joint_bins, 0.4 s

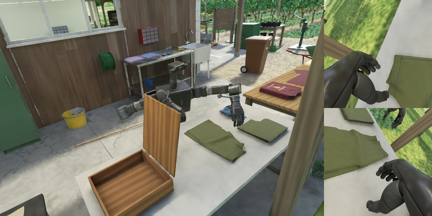R joints 113 50 -69 125 100 -76 26, 386 -94 233, 1 0 -100, 59 81 0, 65, tips 15 7 124, 21 87 125, 4 87 125, -13 87 122, -28 89 109. L joints 114 53 -82 93 86 -76 20, 577 255 222, 0 4 -100, -94 35 1, 57, tips 15 -11 125, 21 -83 126, 4 -83 125, -12 -84 121, -27 -85 109. Torso joints 186. Base. Camera 1541 -492 982, -86 21 -47, 29 95 -9

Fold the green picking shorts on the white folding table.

128 128 128 128 128 128 128 171 128 128 128 128 128 128 128 128 128 128 128 128 128 128 128 121 113 121 115 110 129 160 154 128 128 128 128 128 128 128 128 128 128 128 128 128 128 128 128 128 128 128
